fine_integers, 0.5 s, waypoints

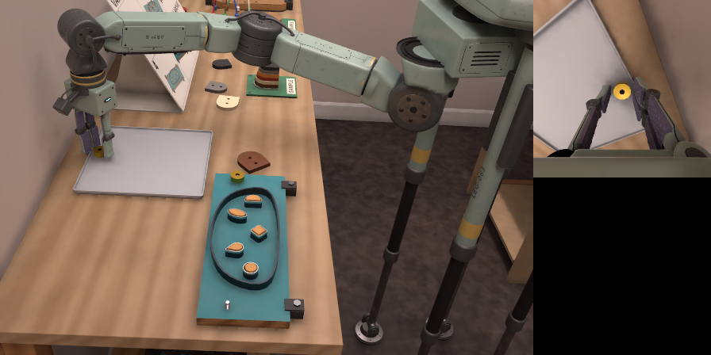R 882 -54 29, 0 0 -100, 77 -64 0, 36. Base. Camera 740 935 687, -17 -78 -60, -98 17 6
88151,-5446,2930,-28381,-13366,31,3623,0,0,0

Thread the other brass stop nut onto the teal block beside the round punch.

88148,-5435,2949,-28379,-13369,28,2124,-18,-6,0
